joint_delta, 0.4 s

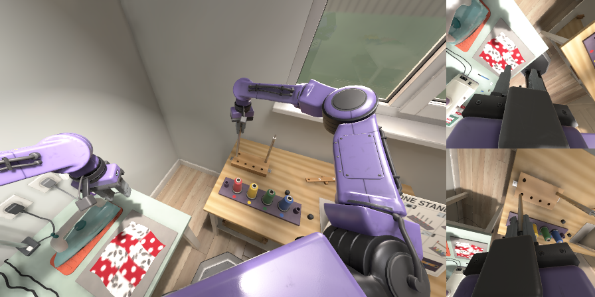R joints 116 33 48 70 -34 -87 61, 616 -274 291, 1 0 -100, -19 -98 0, 13. L joints 155 42 26 123 -35 -74 62, 420 227 330, 0 0 -100, -9 -100 0, 40. Torso joints 830. Base. Camera 124 -25 782, 62 -20 -76, -31 -95 0

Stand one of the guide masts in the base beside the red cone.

R572519476650488532584487 L500499500500500500500500 B500500500
